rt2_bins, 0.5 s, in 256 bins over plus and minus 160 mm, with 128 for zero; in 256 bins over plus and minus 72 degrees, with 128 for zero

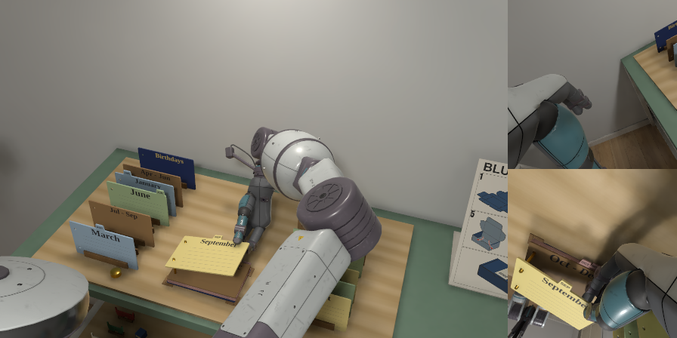R 683 -192 93, -99 14 -3, 1 -16 -99, 0, tips 21 49 153, 33 68 154, 9 67 154. L 632 493 243, 0 0 -100, -100 0 0, 119, tips 21 13 152, 30 -130 154, 6 -130 154. Base. Camera -190 -407 985, 78 16 -61, 21 -98 1

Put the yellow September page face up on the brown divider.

0 128 128 110 128 128 128 255 128 128 128 128 128 128 128 128 128 128 128 128 128 128 128 0 128 128 128 128 128 128 128 128 128 128 128 128
